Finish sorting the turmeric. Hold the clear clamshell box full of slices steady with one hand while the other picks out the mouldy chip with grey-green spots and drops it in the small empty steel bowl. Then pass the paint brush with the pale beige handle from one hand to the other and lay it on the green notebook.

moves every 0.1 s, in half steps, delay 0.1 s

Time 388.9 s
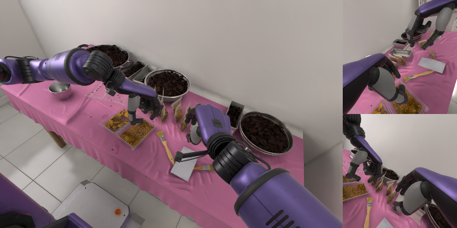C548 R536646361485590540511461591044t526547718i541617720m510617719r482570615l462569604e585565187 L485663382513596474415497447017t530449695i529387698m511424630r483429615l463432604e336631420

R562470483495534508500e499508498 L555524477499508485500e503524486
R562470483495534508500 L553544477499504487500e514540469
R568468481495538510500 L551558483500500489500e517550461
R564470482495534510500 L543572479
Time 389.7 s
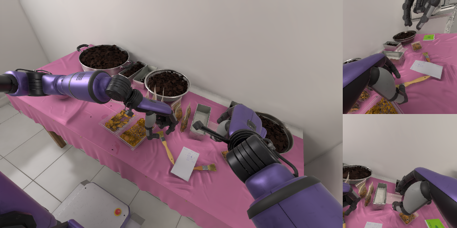C548 R565634354491590542565473571044t526547718i541617720m510617719r482570615l462569604e580572177 L507683374518594471411503454017t530449695i529387698m511424630r483429615l463432604e346642410

R547476489494526507500 L500504496
R533484492495518504500
R519488495496510501500
R507492497497506499500
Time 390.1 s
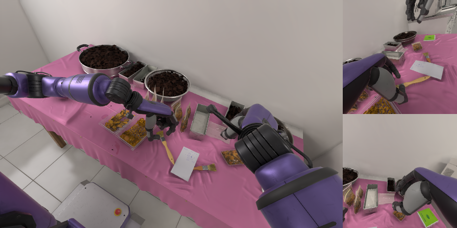C548 R574630351493591541578479560044t526547718i541617720m510617719r482570615l462569604e581570178 L507684374520594471412505453017t530449695i529387698m511424630r483429615l463432604e346644409

hold
hold
R499498498
hold
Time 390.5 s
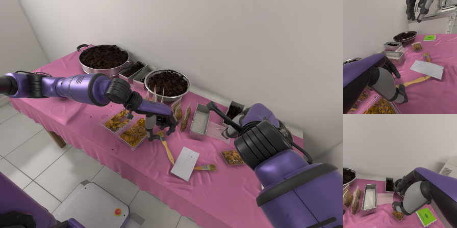C548 R575629351494591540579479558044t526547718i541617720m510617719r482570615l462569604e582569179 L507684374521594472412505453017t530449695i529387698m511424630r483429615l463432604e346644409

hold
hold
hold
hold
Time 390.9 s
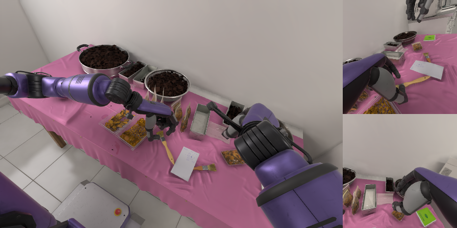C548 R575629351494591540578479558044t526547718i541617720m510617719r482570615l462569604e582569179 L507684374520594472412505453017t530449695i529387698m511424630r483429615l463432604e346644409

hold
hold
hold
hold
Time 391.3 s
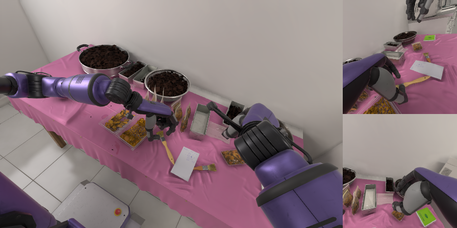C548 R575629351494591540578479558044t526547718i541617720m510617719r482570615l462569604e582569179 L507684374520594472412505453017t530449695i529387698m511424630r483429615l463432604e346644409

hold
hold
hold
hold
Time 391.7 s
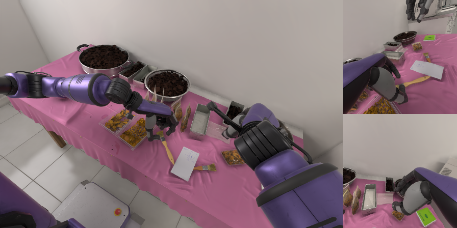C548 R575629351494591540578479558044t526547718i541617720m510617719r482570615l462569604e582569179 L507684374520594472412505453017t530449695i529387698m511424630r483429615l463432604e346644409

hold
hold
hold
hold
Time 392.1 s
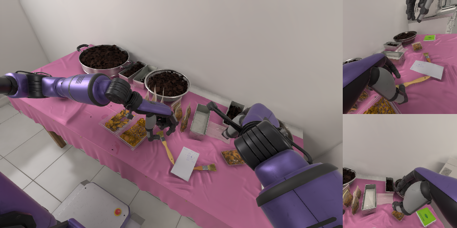C548 R575629351494591540578479558044t526547718i541617720m510617719r482570615l462569604e582569179 L507684374520594472412505453017t530449695i529387698m511424630r483429615l463432604e346644409

hold
hold
hold
hold
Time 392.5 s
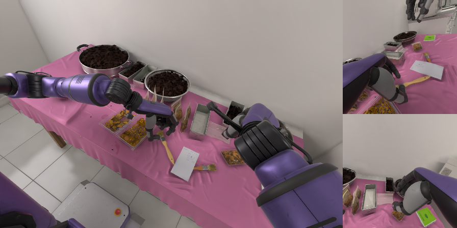C548 R575629351494591540578479558044t526547718i541617720m510617719r482570615l462569604e582569179 L507684374520594472412505453017t530449695i529387698m511424630r483429615l463432604e346644409

hold
hold
hold
hold
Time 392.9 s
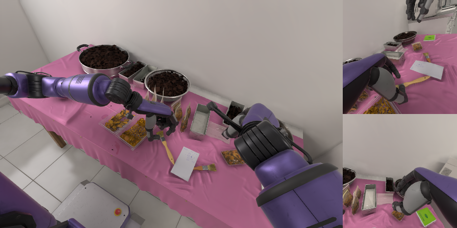C548 R575629351494591540578479558044t526547718i541617720m510617719r482570615l462569604e582569179 L507684374520594472412505453017t530449695i529387698m511424630r483429615l463432604e346644409

hold
hold
hold
hold
